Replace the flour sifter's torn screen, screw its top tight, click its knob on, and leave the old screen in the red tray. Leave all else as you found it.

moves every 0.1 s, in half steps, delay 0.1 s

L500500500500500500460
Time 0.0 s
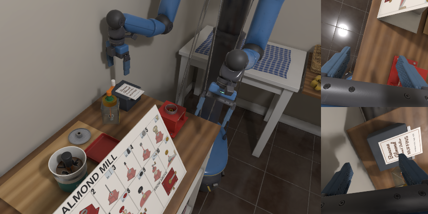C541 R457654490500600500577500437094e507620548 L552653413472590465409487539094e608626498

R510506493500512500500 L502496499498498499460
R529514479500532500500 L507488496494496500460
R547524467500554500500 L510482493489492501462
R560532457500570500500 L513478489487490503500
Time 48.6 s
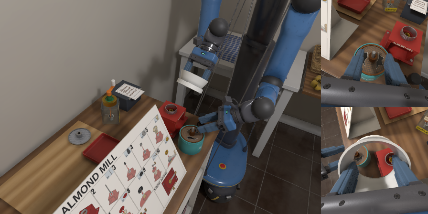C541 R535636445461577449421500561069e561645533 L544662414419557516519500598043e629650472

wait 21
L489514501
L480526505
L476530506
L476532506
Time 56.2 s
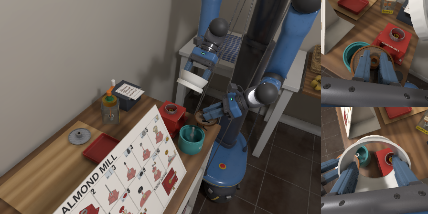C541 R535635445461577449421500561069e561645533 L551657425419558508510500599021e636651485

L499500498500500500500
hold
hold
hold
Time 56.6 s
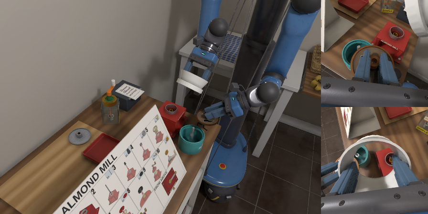C541 R534636445461577449421500561069e561645533 L551657424419558508510500599021e636651485

hold
hold
hold
hold
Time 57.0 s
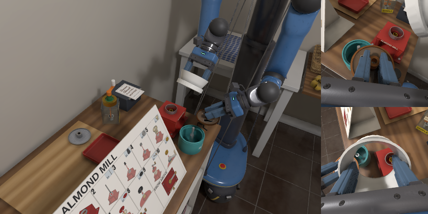C541 R535636445461577449421500561069e561645533 L551657425419557508510500599021e636651485

hold
hold
hold
hold
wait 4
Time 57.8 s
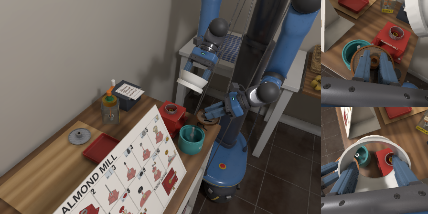C541 R535636445461577449421500561069e561645533 L551657425419557508510500599021e636651485

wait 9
B500500499
B501499497
B502498494
B503497493
L498500501 B504496492
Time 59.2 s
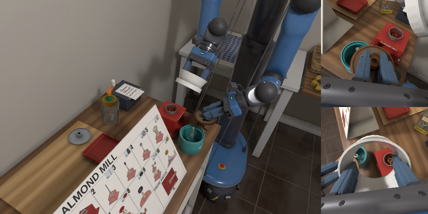C541 R532635446460577450422500562069e560645534 L548657426419557510512500599021e634651484

B505495490
B505495488
B505495487
B505494486
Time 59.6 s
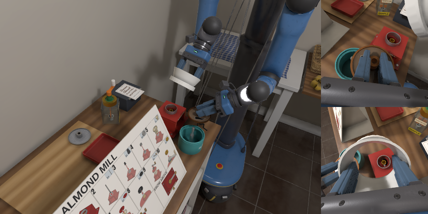C541 R526636449458577451424500565069e557645536 L541657428419558512515500599021e629651484

B506494485
B507493484
B507493484
B507493484
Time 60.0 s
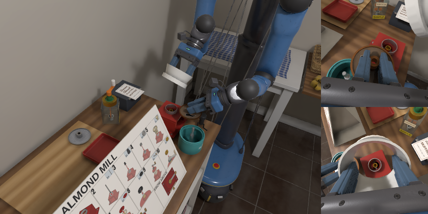C541 R518636454456577453427500569069e553645539 L532657432420557516520500598021e623651484

B507493483
B507493483
B506493483
B506493484
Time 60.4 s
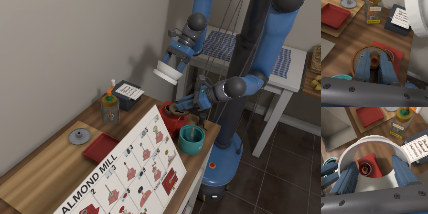C541 R509636459454577456431500572069e549645542 L522657437421558521525500597021e615651484

B507493484
B507493485
B506494486
B505495487
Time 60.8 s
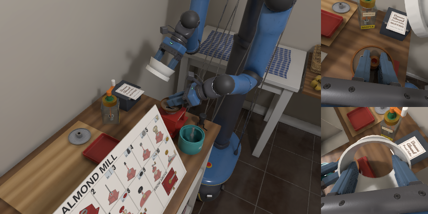C541 R501636465452577458434500576069e545645546 L513657442422558524530500595021e609651484

B504495488
B504496490
B504496492
B503497493
